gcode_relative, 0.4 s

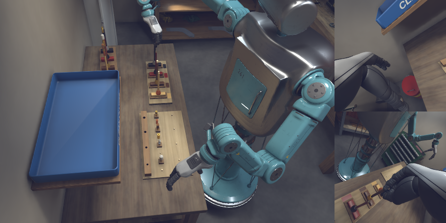R 315 -504 271, 0 1 -100, -7 100 1, 0, tips 15 38 124, 24 54 125, 6 51 125. L 537 247 292, 0 0 -100, -100 0 0, 96, tips 15 12 123, 21 -106 124, 4 -106 125. Base. Camera 782 552 1104, -30 -56 -77, -90 43 4

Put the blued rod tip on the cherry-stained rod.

T1 G91 G1 X-6.2 Y-16.3 Z-0.1 A-0.2 B0.3 C2.1 S0.0
T1 M100 (index) -0.4 -1.3 -0.6
